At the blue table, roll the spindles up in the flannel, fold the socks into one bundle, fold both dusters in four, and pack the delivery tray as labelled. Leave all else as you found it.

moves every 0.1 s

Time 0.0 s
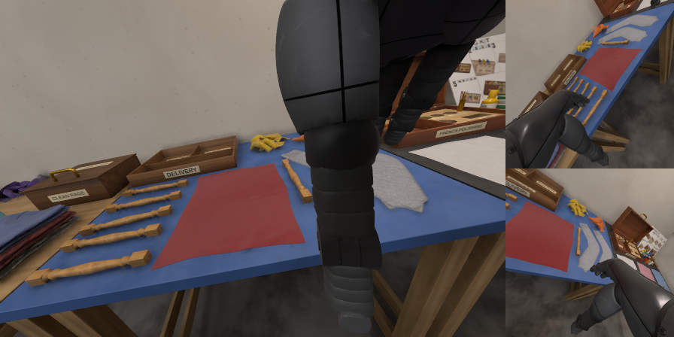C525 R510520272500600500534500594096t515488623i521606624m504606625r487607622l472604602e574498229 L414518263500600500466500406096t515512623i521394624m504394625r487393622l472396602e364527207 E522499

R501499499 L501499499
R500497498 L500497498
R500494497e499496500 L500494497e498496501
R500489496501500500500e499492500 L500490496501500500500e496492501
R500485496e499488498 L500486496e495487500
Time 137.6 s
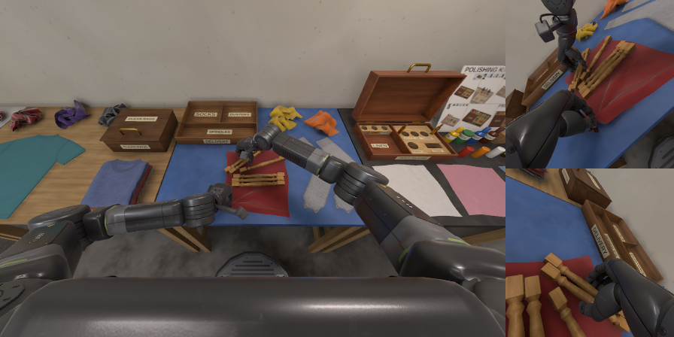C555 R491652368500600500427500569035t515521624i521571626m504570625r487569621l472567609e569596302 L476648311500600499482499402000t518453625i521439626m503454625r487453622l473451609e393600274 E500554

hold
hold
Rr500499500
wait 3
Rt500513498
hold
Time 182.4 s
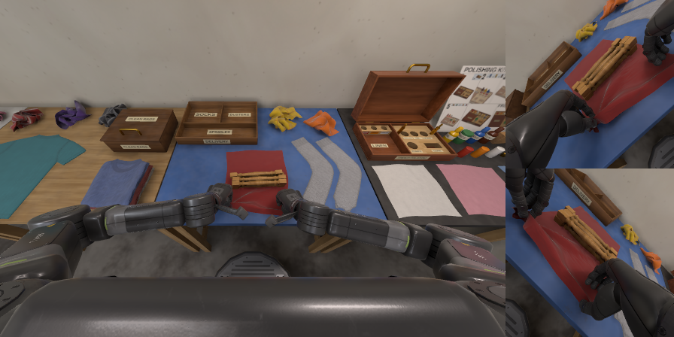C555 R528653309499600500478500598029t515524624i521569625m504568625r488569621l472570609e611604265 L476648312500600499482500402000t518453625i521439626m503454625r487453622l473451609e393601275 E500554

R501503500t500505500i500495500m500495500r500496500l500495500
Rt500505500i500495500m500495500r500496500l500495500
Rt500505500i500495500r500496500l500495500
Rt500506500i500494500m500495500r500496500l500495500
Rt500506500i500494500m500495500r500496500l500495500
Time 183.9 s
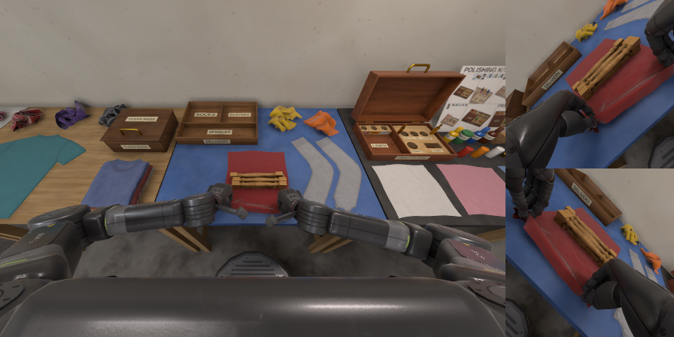C555 R528653309500600500478500598000t515537626i521551626m504550627r488549622l472549609e611604265 L476648312500600500482500402000t518453625i521439626m503454625r487453622l473451609e393601275 E500554

Rt502518494i499493497m500495497
Rt502525490i499488495m501492496
Rt503526490i499487495
hold
R500502500
hold
Rm500492496
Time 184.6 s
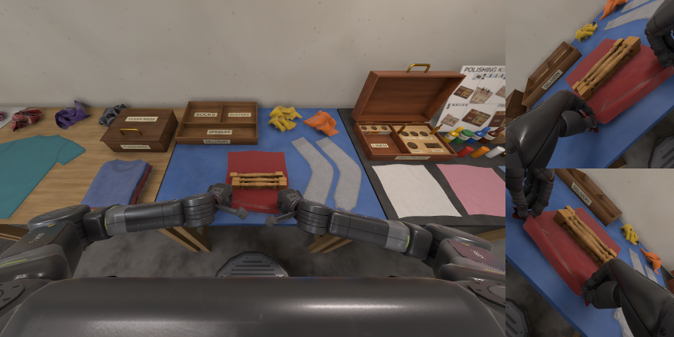C555 R528653309500600500478500598000t516540625i523551626m504549626r488547622l472548609e610604265 L476648312500600499482500402000t518453625i521439626m503454625r487453622l473451609e393600275 E500554

R500503500
hold
Rm502494497
hold
hold
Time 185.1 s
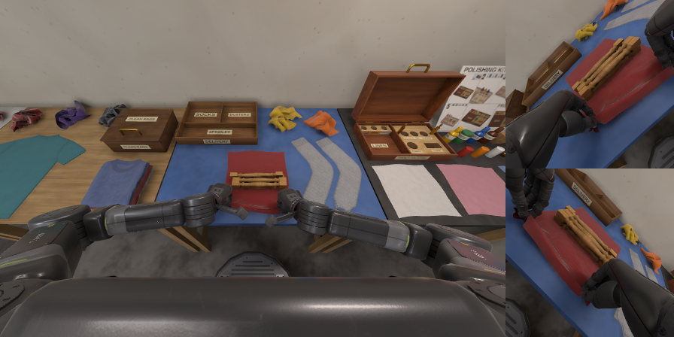C555 R528653309500600500478500598000t516541625i523551626m504547626r488547622l472548609e610604265 L476648312500600500482500402000t518453625i521439626m503454625r487453622l473451609e393601275 E500554

hold
Rt501524491
hold
hold
Ri496486494
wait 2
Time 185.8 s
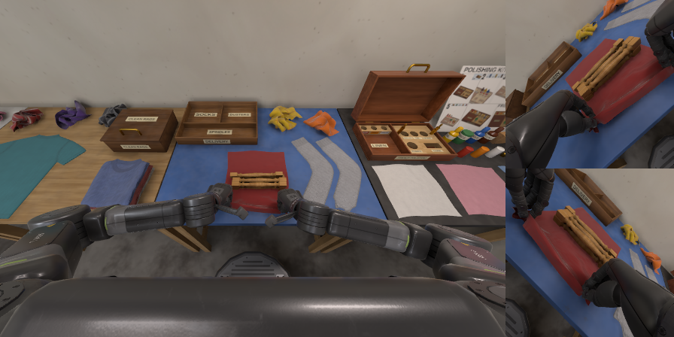C555 R528653309500600500478500598000t516542625i522553626m504548626r488547622l472548609e610604265 L476648312500600500482500402000t518453625i521439626m503454625r487453622l473451609e393601275 E500554

hold
hold
R501500500
R501498500
R501495501
R501492502
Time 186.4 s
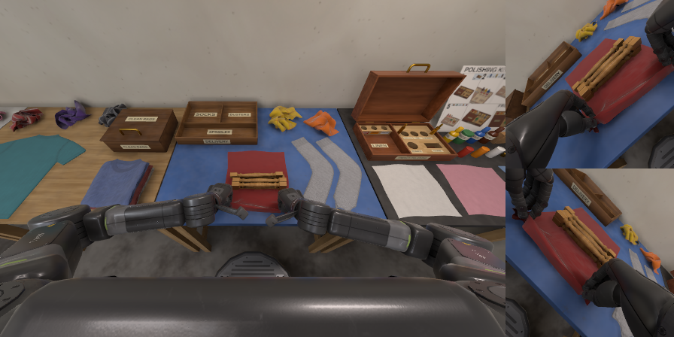C555 R528652309500600500478500598000t515542625i522553626m504549626r488547622l472548609e611604265 L476648311500600499482499402000t518453625i521439626m503454625r487453622l473451609e393600275 E500554

R501490502
R500490502
R500491502
R500493501
hold
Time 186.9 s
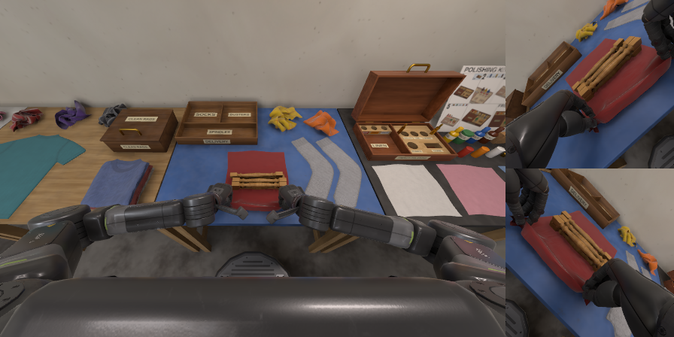C555 R528648310500600500478500598000t515542625i522553626m504549626r488547622l472548609e611603266 L476648311500600499482499402000t518453625i521439626m503454625r487453622l473451609e393600275 E500554

hold
hold
R500498501499500499500 L500498501
R500496502 L500497502
R500495503499500500500 L500495502499500500500
R500494504 L500494503
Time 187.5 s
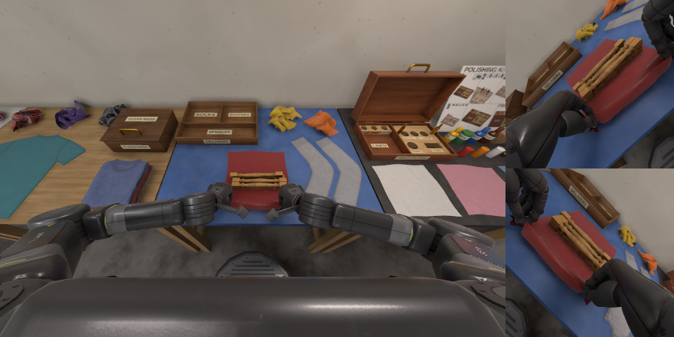C555 R528647310501600499478501598000t515542625i522553626m504549626r488547622l472548609e611602267 L476647312500600499482499402000t518453625i521439626m503454625r487453622l473451609e393600275 E500554

R500493505499500500500 L500494503499500500500
R500492505498500500500 L500494504499500500500
R500492506498500500500 L500492505498500500500
R500491507498500500500 L500491507497500500500
R500491509497501500500 L500491508497500500500
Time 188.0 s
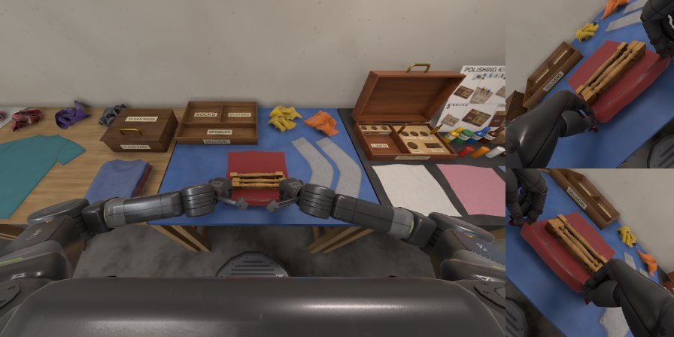C555 R528642313500600496478504598000t515542625i522553626m504549626r488547622l472548609e610601271 L476643315500600496482496402000t518453625i521439626m503454625r487453622l473451609e393598278 E500554

R500491510495501501500i498484494 L500492509496500500500
R501491511495500501500 L500492510495500499500
R501491511496500500500 L500492510495500499500
R501492511496500500500 L500492510496500500500
R500493512495500500500 L500493511496500500500
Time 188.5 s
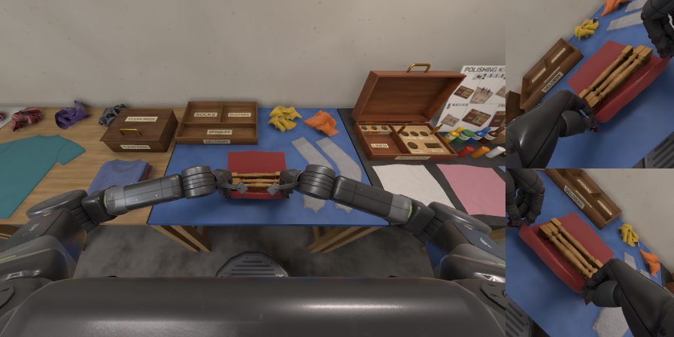C555 R529638318500599488479512597000t516542625i522552626m504548626r488547622l472548609e609598275 L476639319501599488482488402000t518453625i521440626m503454625r487453622l473451609e394595282 E500554

R500493512495500501500 L500494511496500500500
R500494512496500501500e498492510 L500494511496500499500
R501495513496500500500 L500495511496500499500
R501495513496500500500 L500495512496500500500
R501496513496500501500 L500497512495500500500
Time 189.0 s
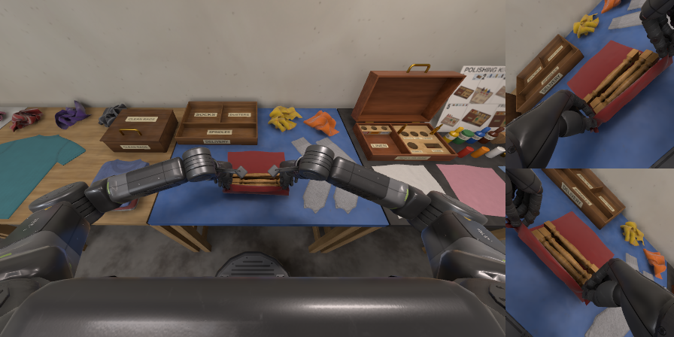C555 R529636324499598480479519596000t516542625i522552626m504548626r488547622l472548609e607595281 L476637325502598481482481403000t518453625i521440626m503454625r487453622l473451609e396593285 E500554

R501497513496500501500 L500497512495500500500
R501499513496500500500 L500498512496500499500
R501499513495500500500 L500499512496500499500e504494508
R501500513495501501500 L499500512496500500500
R501501513496501501500 L499501511496500500500
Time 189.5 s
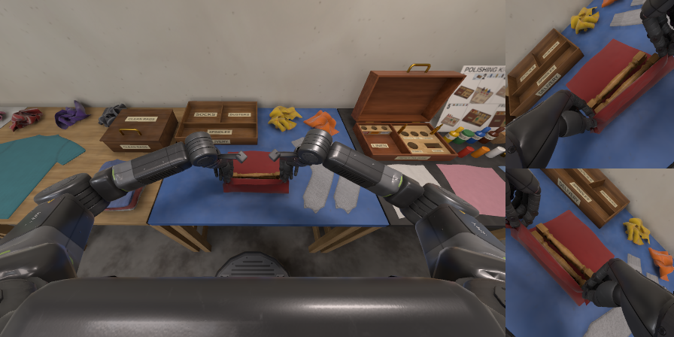C555 R529635332498595470479528593000t516542625i522552626m504548626r488547622l472548609e604594285 L476636332502596471482472406000t518453625i521440626m503454625r487453622l473451609e398590289 E500554

R501502512497500500500 L500502510496499499500
R501503511496500500500 L500502510496500500500
R501504510496500500500 L500503509496500500500
R500505510496500501500 L500504509496500500500
R501505509497500501500 L500504507497500500500
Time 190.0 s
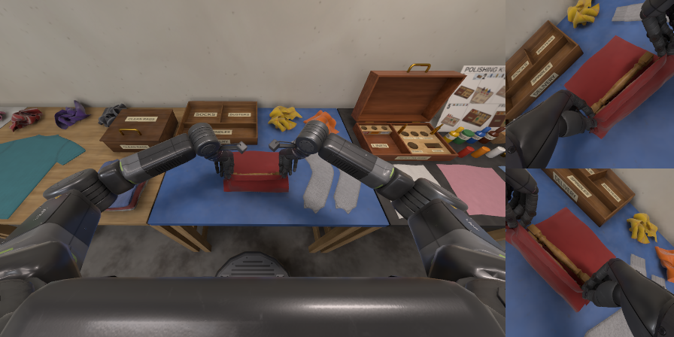C555 R530638338497593463479535591000t516542625i523553626m504548626r488547622l472548609e601594288 L476638337503593464482465408000t518453625i521440626m503454625r487453622l473451609e401590292 E500554

R501505507498500500500 L500503506498500500500
R501504505498500500500 L500502504498500500500
R500503504 L499502504498500500500
R500502503499500500500 L499502503
R500502502499500500500 L500501502499499500500
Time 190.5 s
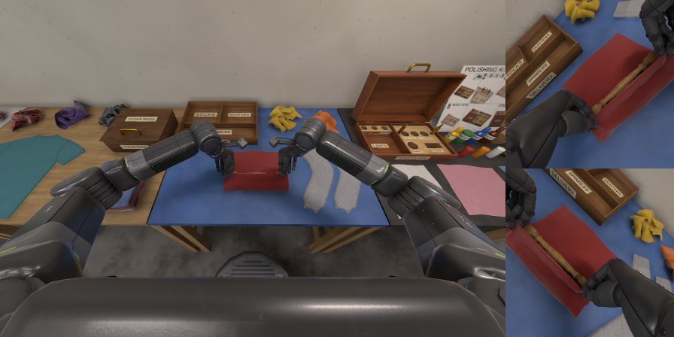C555 R530640341496591460478539590000t516542625i523553626m504548626r488547622l472548609e599594289 L476640340503592460482461410000t518453625i521440626m503454625r487453622l473451609e404590293 E500554

hold
L500499500
R500499499
hold
hold
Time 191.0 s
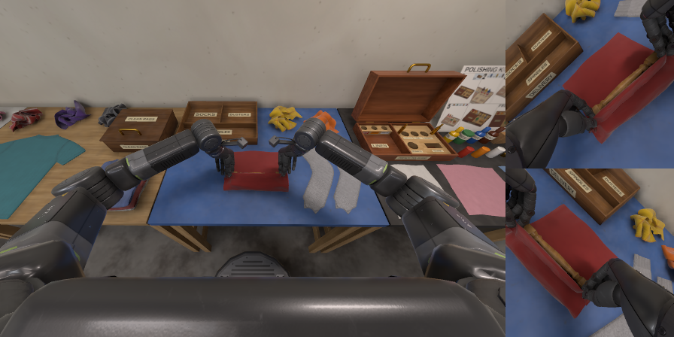C555 R530640342496591459478539589000t516542625i523553626m504548626r488547622l472548609e598594289 L476640340503591459483460410000t518453625i521440626m503454625r487453622l473451609e404591293 E500554

hold
hold
R501499498 L500499498
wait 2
L499499499
hold
R500499500 L499499500
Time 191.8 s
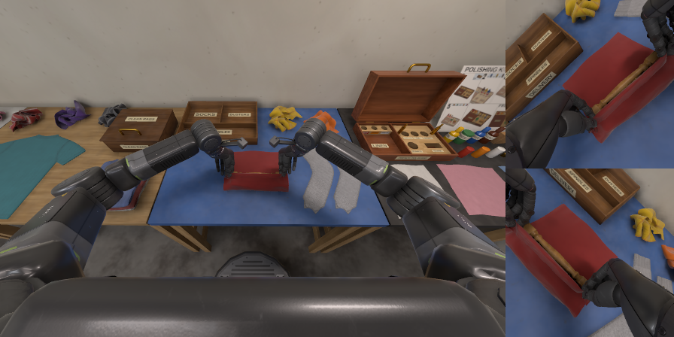C555 R530641341496591459478539589000t516542625i523553626m504548626r488547622l472548609e599594289 L476640340503591459483460410000t518453625i521439626m503454625r487453622l473451609e404591293 E500554

R500499501499500500500 L500499502499500500500
R500499502 L500499503
R500499502499500500500 L500498503499501499500
R500499502 L499498503
R500498502499500500500 L499499503499500500500
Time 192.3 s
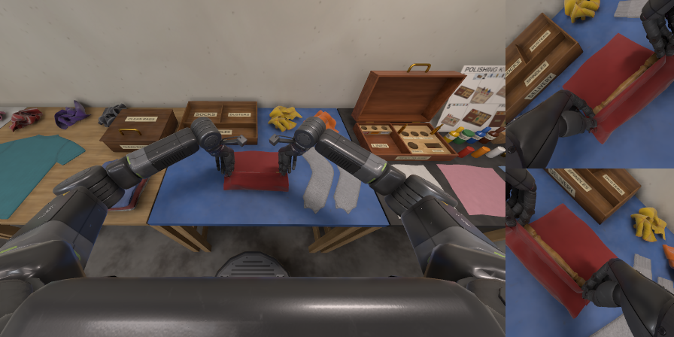C555 R530641343496591458478541589000t516542625i523553626m504549626r488547622l472548609e598594290 L476640341503591458481459411000t518453625i521439626m503454625r487453622l473451609e405590294 E500554

R500499502 L499499503
R500499502499500500500 L500499503
R500499502 L500499503499500500500
R500499503 L499499503
L499499502
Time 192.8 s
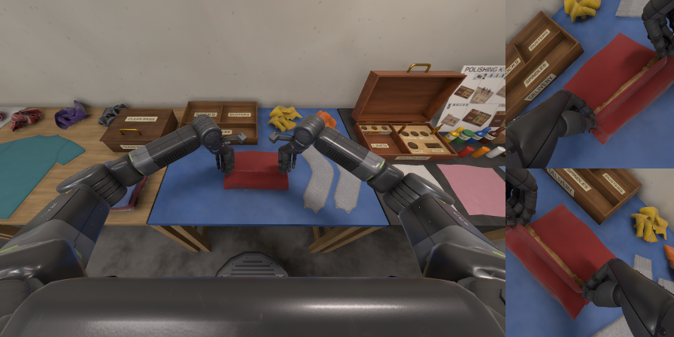C555 R530641344496590456478542588000t516542625i523553626m504549626r488547622l472548609e596594291 L476640343503590456482457411000t518453625i521440626m503454625r487453622l473451609e406590295 E500554

L500499501
hold
R500499499499500500500
hold
hold
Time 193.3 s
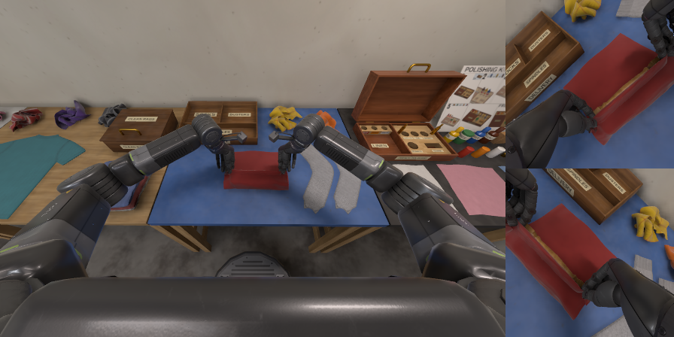C555 R530641344496590456478543588000t516542625i523553626m504549626r488547622l472548609e596593291 L476640344503590456482457411000t518453625i521440626m503454625r487453622l473451609e406590295 E500554

hold
R501496501501500500500t501519492i497488495m500495497r499502500l500502500 L500497501501500500500t499483493i499512496m501502498r500498500l499498501
R501494504503500500500t500504497i499502500m500507499r499507500l499510501 L500494503t498499498i500503498m501492500r500493500l498492501
R501492507503500500500t500487499i499513500m500517499r500517501l499521501 L500492506502499500500t498516500i500493499m501482501r499483501l498480501
R500491508504500500500t500483499i500518500m501521500r500519501l500522500 L499491508504499500500t498520500i500490499m501475502r500482500l500481500
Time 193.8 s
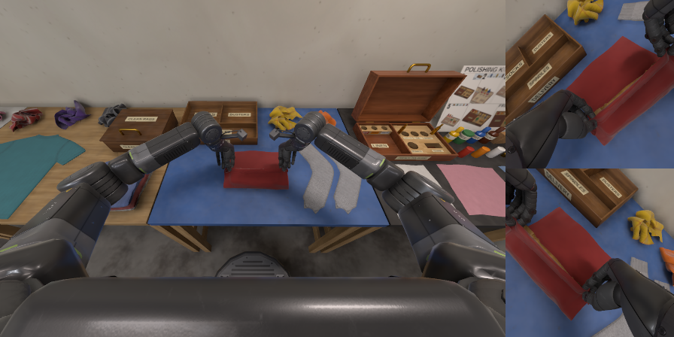C555 R530639346496591458478540589000t515540624i521555627m504555625r487554622l471558610e596593292 L476639345503590458482459411000t518454624i521439625m504447625r487446622l471443610e407589296 E500554

R499488510507500499500t500480499i500518498m501517499r501514500l501515499 L499489511507500500500t498522500i500489500m501480500l501487499
R499487511511500498500t500488500i500510499m500509500r500508499l502506499 L500487512511501501500t498515500i500494500m500490499r501492499l501493499
R499488514513501498500t500495500m500503500r500506499l501502499 L500488514513501501500t499508500i500499500m500498499r500494500l501495499
R499491516513501499500r500504500 L500491517513500501500
R499495518512501499500t500501500l500501500 L499496519512500501500
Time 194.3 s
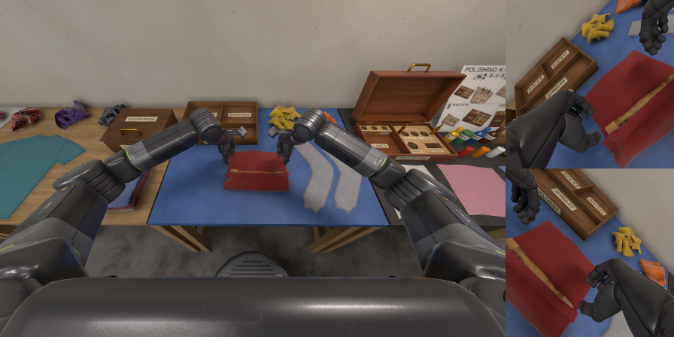C555 R530633356498598478480521596035t515522624i521571626m504571625r488571621l473573609e597591293 L476633355502597478482478404034t515478624i521429625m504428625r487429622l472427609e406587296 E500554

R499500519512501498500 L500500520512500501500
R499503517511501499500 L500503518511500501500
R499503515510501499500 L500504516510500500500
R499502513508501499500e498500501 L500503513508500500500e501501500
R499502511507501500500 L500502511507500500500e501500501
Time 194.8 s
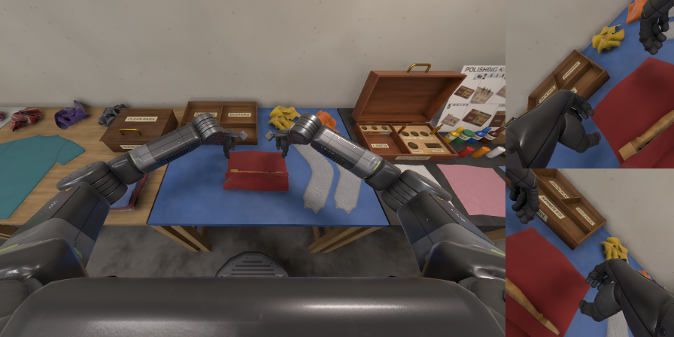C555 R530635365500600495482505598034t515523624i521571626m504571625r488571622l472574609e595593293 L475635365500600495482495402034t515478624i521429625m504429625r487429622l472426609e406589296 E500554

R500502508505501500500 L500501509506500500500
R500501505504501500500 L500502507504500500500
R500499503
hold
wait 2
Lt500501500i500498500m500501500
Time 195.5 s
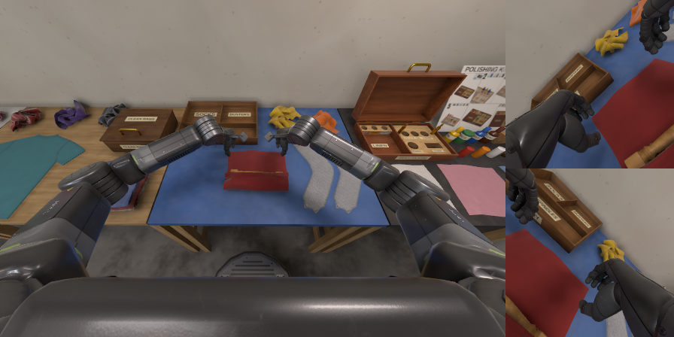C555 R530636368500600500483500599034t515523624i521571626m504571625r488571622l472574609e595593292 L475636368501600500482500402034t515478624i521429625m504429625r487429622l472426609e407589296 E500554

Lt500508501i499490502m500509496r500505497l501502500
Lt500520502i497478502m501522479r501522485l503515496
Lt500529500i495474500m502527459r502529467l506529482
Lt500524498i495476496m502518459r503525454l506533460
Lt500516496r502509463l503519457
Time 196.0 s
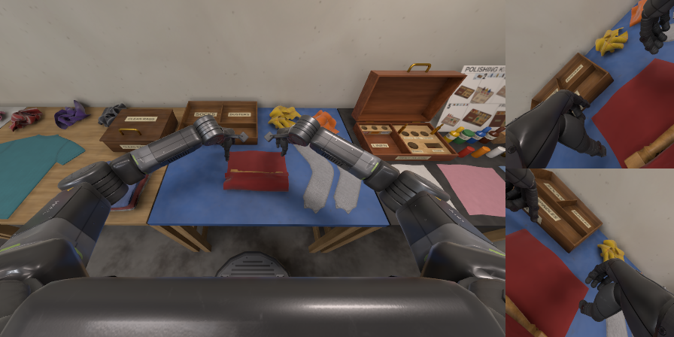C555 R530636368500600500483500599034t515523624i521571626m504571625r488571622l472574609e595593292 L475636368501600499482500402061t515504625i517401626m506457587r489459589l478456590e407589296 E500554

Lt500508498m501500488r501501478
Lm500500495l500499491
Lr500500496l500499496
Lm500500498
Ll501500498
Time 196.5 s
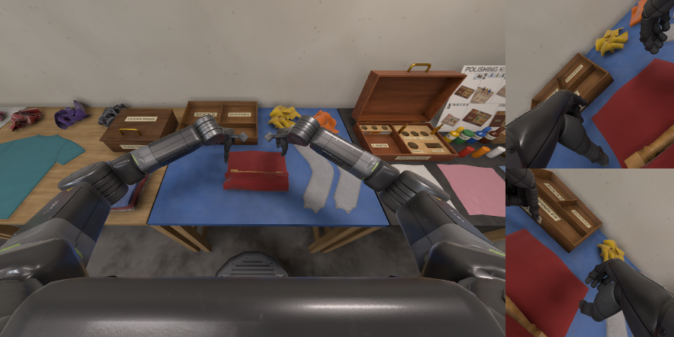C555 R530636368500600500483500599034t515523624i521571626m504571625r488571622l472574609e595593292 L475636368500600499482500402070t515512623i515398625m506457575r490460567l478461561e407589296 E500554

Rt500499500i500501500m500499500
Rt500492502i499510502m500492496r500495498l500499500
Rt500479502i497522501m501476477r501481486l503485495
Rt500471499i495526499m502475461r502470466l506469480
Rt500475497i495524496m502484460r502474453l506468462
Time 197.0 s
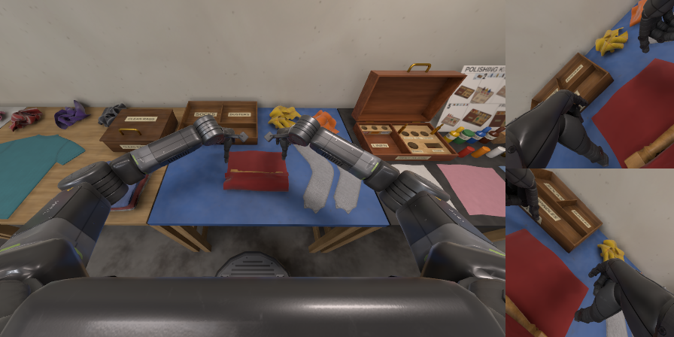C555 R530636368500600500483500599056t515500625i517595626m505546595r489545598l478550597e595593292 L475636368501600499482500402070t515512623i515398625m506457574r490460566l479461560e407589296 E500554

Rt500483497m501495475r501490463l502481460
Rm500498490r501498480l501496472
Rm500499494r500500495l501500489
Rr500500498l501500498
Rr500500498l501500498
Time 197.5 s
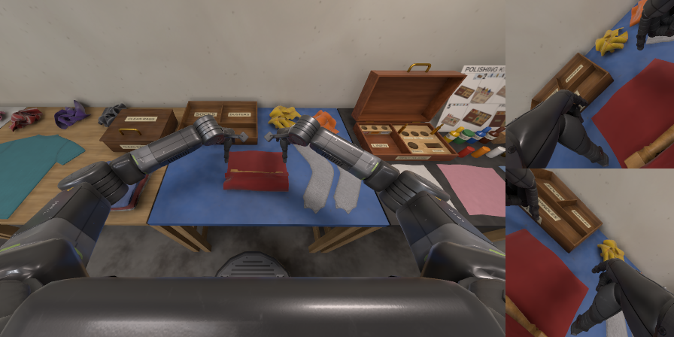C555 R530636368500600500483500599072t515487623i515605624m506543575r490540568l479539562e595593292 L475636368501600499482500402070t515512623i515398625m506457574r490460566l479461560e407589296 E500554

hold
Rm500500499r500500498
Rt500503501i500491502r500500498l500500498 Lt500497501i500503500
R500499500501497499500t500509502i500485502 L500498500501502501500t500491501i500509500
R500499500502495499500t500511501i500483501 L500498500502505501500t500489501i500510500
R500499500503493499500t500512500i500488500 L500499501503507501500t500488500i500507499
R499498501503491499500t500510500i500489500 L500499501503509501500t500488500i500508499
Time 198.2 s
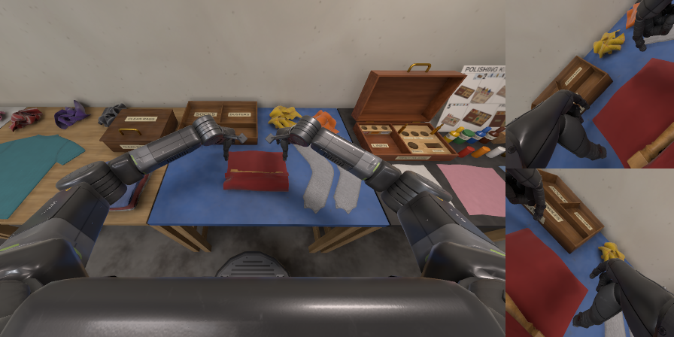C555 R530636368501600502477498597052t515499625i515588625m506543574r490540566l479539560e596593292 L475636368499600502476502403053t515501624i515409625m506457574r490460566l479461560e406589296 E500554

R500498501504489499500t500511500i500487500 L500498501504511501500t500487500i500512500
R500498502504488499500t500513500i500488500 L500498501505513501500t500486500i500512500
R500499502505486498500t500511500i500495500 L500498501505514502500t500488500i500512500
R500498502505484498500t500510500i500497500 L500498502505515502500t500490500i500505500
R501498502506484498500t500499500i500497500 L500498503506516502500t500498500i500504500
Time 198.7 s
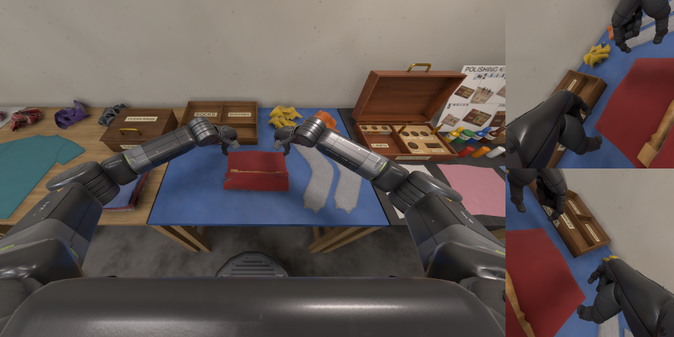C555 R530636370503599511454492588029t515515625i515575625m506543574r490540566l479539560e599591291 L476635370498599511453508412027t515483624i515425625m506457574r490460566l479461560e403587295 E500554

R501498503506484498500t501505499i501489498m500500498r500501498l500501499 L500498503506516502500t500498500i500502500
R500500502505483498500t500502500i500499500m500500501r500501500l500501500 L500499503506517502500t500501500
R500501502505483498500t500505500m500500501 L500500503506517501500t500494499i500507499m500500499r500500499l500500499
R501502502506484498500t500504500i499500500m500500501 L500502502506517501500t500498500i500501500m500500501r499500500l499500500
R501503503506483498500t500510498i500491498m500500497r500500498l500500498 L500503502506516502500t500494499i500505499m500499500r500500499l500500499e497490503
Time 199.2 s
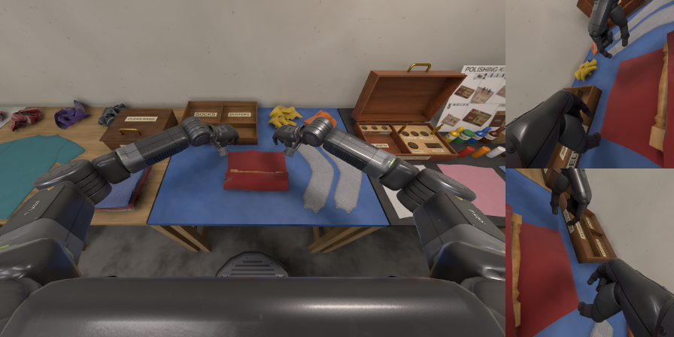C555 R530636372502598522429486569023t515520624i515572625m506543574r490541566l479540559e602588290 L476636372499598522428515432020t515479624i515430625m507457574r490460566l479461559e400584294 E500554

R500504503506484496500t500501500i500501500m500501500r500499500l500499500 L500503503506516504500t500501500i500497500m500500501r500500501l500500501
R501504503506484495500m500500501 L500504504506516506500
R500506502505484494500r500500501 L501506503505516506500t500502501
R500506503505484494500 L501507502505516506500
R500508503506484494500e496495506 L500508503506515506500l500500499
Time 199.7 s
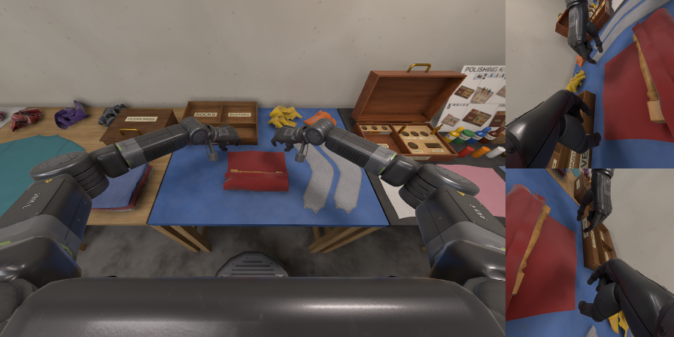C555 R530639374502595532411488544022t515521624i516572625m506543574r490540566l478539559e602585292 L476639375498595532410513458023t515479624i515427625m507457574r490460567l479461560e401580297 E500554

R501509503506484494500 L500509503506515506500
R500509503506485494500 L501509502506516506500
R500509502505485494500 L501509502506515506500
R501508502505486494500 L500509502505514505500
R500507502505488495500 L500507502504513505500
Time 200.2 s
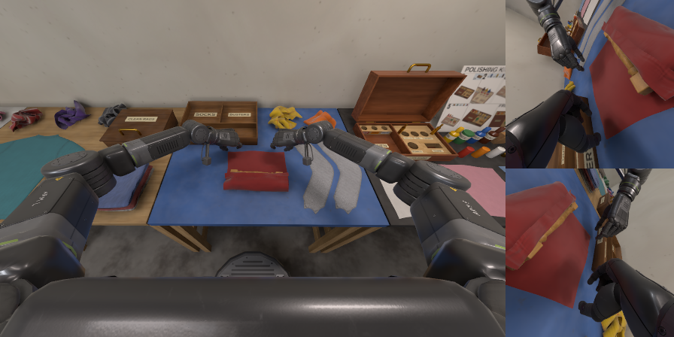C555 R530644377502591541402494519022t515521624i516573625m506543574r490540566l478539559e599585294 L476644377498591541402506482022t515479625i515427625m507457574r490460567l478461559e404582298 E500554

R500506501504490496500 L500506502504511504500
R501505501503491497500 L500505501504509503500
R500503501502493497500 L500504500503506503500
R500502500502495498500 L500502500502505502500
L500500500
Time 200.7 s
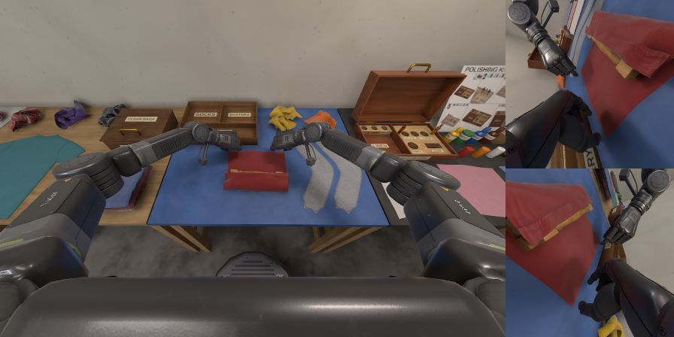C555 R530647378501588547400500501022t515521624i516573625m506543574r490540566l478539559e596587295 L476648378500588547400500500022t515479625i515427625m507457574r490460567l478461559e407584299 E500554

R501500499
R500499499500500500500
hold
R499499499 L500499499
R499502499 L500502499
R499505499 L501505499
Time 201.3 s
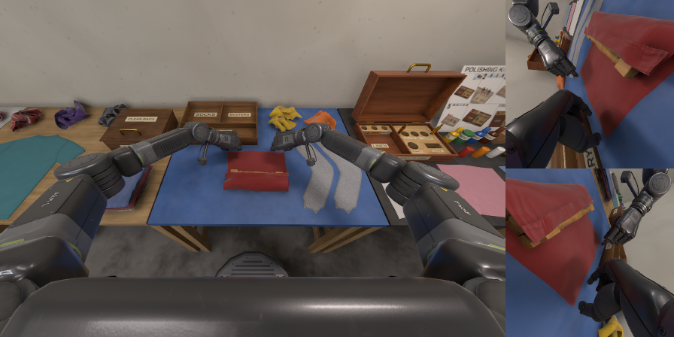C555 R530648378500588547400500501022t515521624i516573625m506543574r490540566l478539559e596587295 L476648379500588547400500501022t515479625i515427625m507457574r490460567l478461559e407584299 E500554

R499507500 L501508499
R499508500 L501508500
R499508499 L501508500
R499506499 L501506499
R500502500500500500500
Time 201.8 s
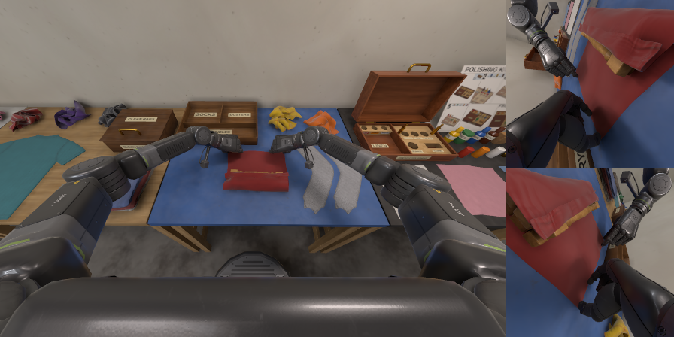C555 R530653378500588547400500501022t515521624i516573625m506543574r490540566l478539559e594590295 L477653379500588547400500501022t515479625i515427625m507457574r490460567l478461559e409587299 E500554

hold
L500499500
hold
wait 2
R500500499 L500500499
R500501500
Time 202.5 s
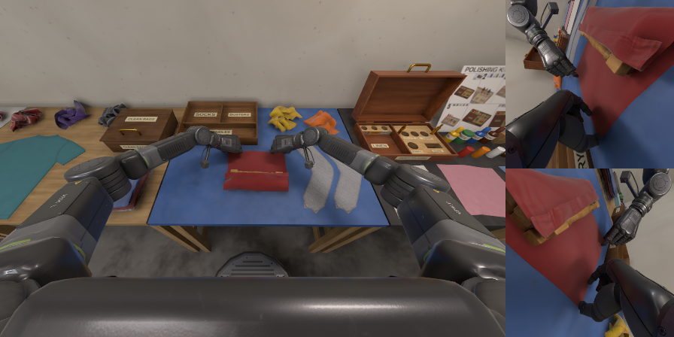C555 R530653378500588547400500501022t515521624i516573625m506543574r490540566l478539559e594590295 L477653379500588547400500500023t515479625i515427625m507457574r490460567l478461559e410587299 E500554

R500501500 L500501500
R500502500
Ri499501500 Lt501500499
hold
R500502500
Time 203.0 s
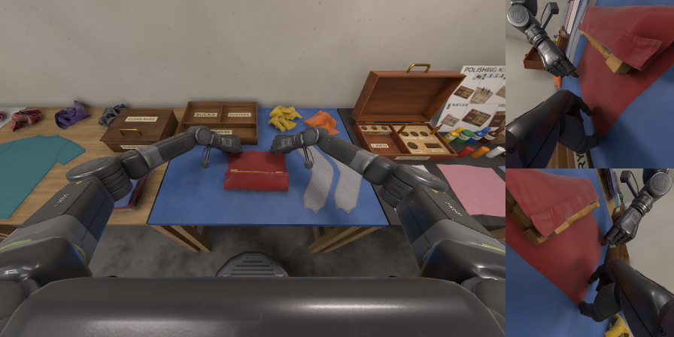C555 R530653379500588547400500501022t515521624i515573625m506543574r490540566l478539559e593590296 L477653380500588547400500500023t515480624i515427625m507457574r490460567l478461559e410587299 E500554

Rt500499500 L500501500t501500500i500500501
Lt501497500i500502500m500500499r500500499
Lt501492499i501506499m500500497r500500497l501499498
Lt501490499i501509499
L500502499t500497500i500503500m500500497r500500497l501500497
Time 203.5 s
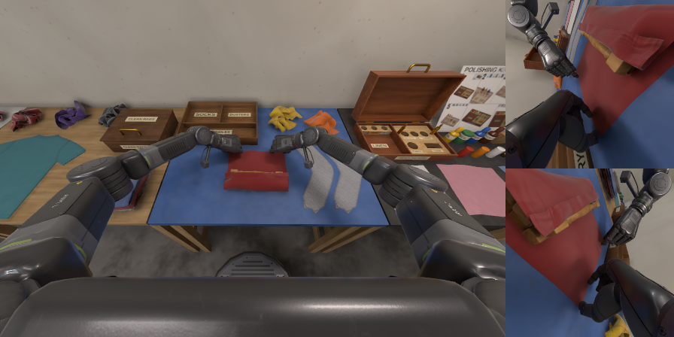C555 R530653379500588547400500501023t514521624i515573625m506543574r490540566l478539559e593590296 L477653380501588547400500500013t515473623i516433625m507457572r490460564l479460557e410587299 E500554

Ri500501501 Lm500500497r500500497l500500498
Rt501499501 Lt500502501
Rt501502500i500498500 L499502499499500501500t500499500i500501500r500499499
R499502499t500505500i500494500 L500502499t501494499i501505499r500499499
R498503499i500493500 L501502500t501490498i501510498m500499498r500499498l500499498
R497503499t501505500 L502502499t501490498i501510498m500500497r500500497
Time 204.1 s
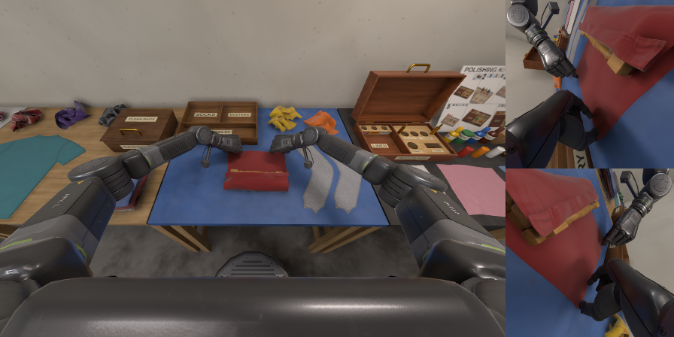C555 R529653379500588547400500501018t514523624i514570626m506543574r490540566l478539559e593590296 L478653380500588547400500500008t515468623i516436624m507457569r490459561l479460555e411587300 E500554

R498502499t501505500i501493500 L501502499i501509498m500500497r500500497l501499498
R498502499i501493500 L502502499t501495499i501507499m500500497r500499497l500499498
R498503499t501505500i501492500 L502502499l500499498
R498503499t500505500i501492499 L501502499t501497500i501505499m500499498
R499503499i501491499 L501502499t500497500i501504499m500499498r499499498l500500499
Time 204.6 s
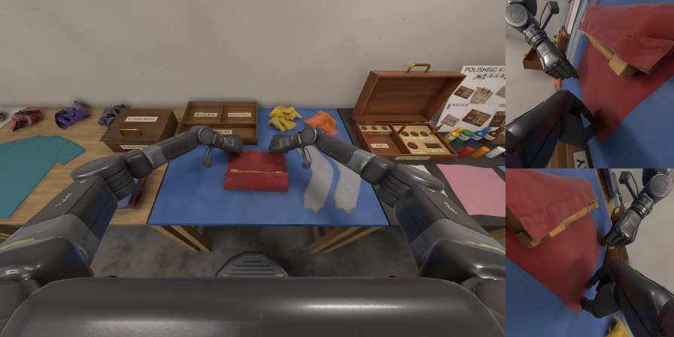C555 R528653379500588547400499501008t515529624i515562626m506543574r490540566l478539559e592590296 L479653380500588547400500500000t516460621i516445623m507456564r490458557l478458552e412588300 E500554

R499503499t500504500i501492499 L501502499t500497500i501504499l500500499
R499503499t500505500i501492499 L502502498t500497499i501504499
R500504499t500505500i501492499 L502502498t500496499i500504499
R500504499t500505500i501493499 L502503498i500504499
R501503498t500505500 L502503499
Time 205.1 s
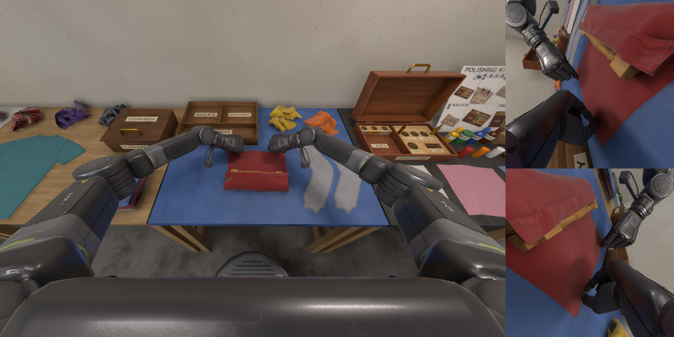C555 R526653380500588547400499501000t515536625i516555626m506543574r490540566l478539559e591591297 L480654380500588547400500500000t516459622i517447622m507455563r490457556l478458551e413588300 E500554

Rt500505500 Li501504499
R502504499t500505500 L501502498t501495499
Rt500502499i501495499
Rt501507498i502490497m500500498r500500499l501500499
Rt501512495i502485494m500500497r500500497l501500497 Lt501494498i500504499
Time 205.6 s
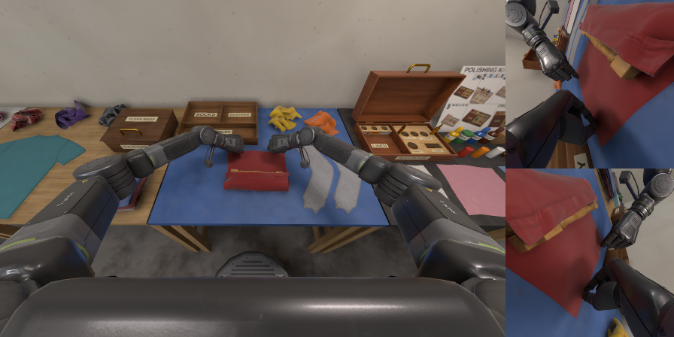C555 R526653380500588547400499501000t515541624i516553626m506543574r490540566l479539559e591591297 L480653380500588547400500500000t515459622i517448622m507455563r490457556l478458551e413588301 E500554

R502503498t501513495i503484494m500500497 L501503499
R502503498m500500497r500500497
Rm500500497r500500497l501501497 Li501504499
Rm500500497
Rt501510496r500500498l500500498
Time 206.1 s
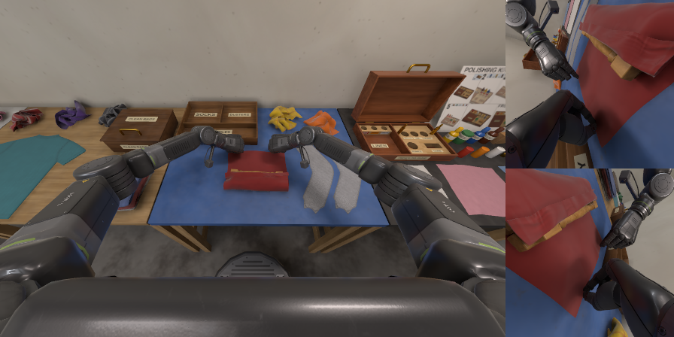C555 R526653380500588548400499501000t515542624i518551626m506543569r490540561l479540554e591591297 L481653380500588547400500500000t515459622i517449623m507455563r490457556l478458551e413588301 E500554

R502503497t501502499i500495498m500500501r500500501l500500501 L500502498t500501500i499496501m500500502r500501502l500500501
R502502497t500487500i497512500m500500504r500500502l500500503 L500501498t500513502i498485503m500501504r500501504l501501503
R503501497498500499500t500479501i498521501m500500506l500500503 L500499497t500520502i498478503m499500507r500502508l501502507
R503499497t500480501i497523500r500500502 L499497497t500521502i498477503m499501506l501502504
R501496497i498522499r500500502l500500502 L499496497t500515501i499481501
